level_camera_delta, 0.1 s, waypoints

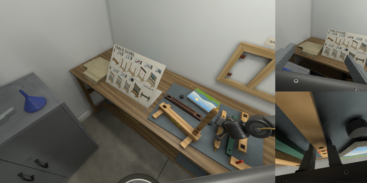R 517 668 336, 36 77 53, -82 0 57, 23. L -464 320 220, 29 7 95, 95 13 -30, 110. Base. Camera 696, 0 75 66, 100 0 0

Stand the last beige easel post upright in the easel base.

R500494500500500500477 L500500500 B500500500
